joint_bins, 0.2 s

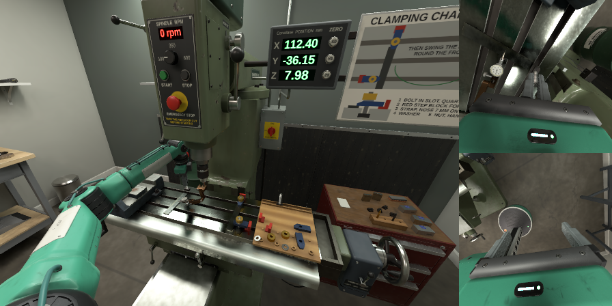R joints 162 71 -124 110 -57 115 -140, 393 -423 380, 0 0 -100, 0 -100 0, 110. L joints 60 65 -46 73 71 -96 -54, 624 622 67, 10 3 -99, 82 56 10, 8. Torso joints 676. Base. Head 32 24. Camera 133 50 552, 77 48 -41, 53 -85 0

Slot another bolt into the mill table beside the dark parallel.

128 128 128 128 128 128 128 255 127 128 128 128 128 129 128 1 128 128 128 128 128 128
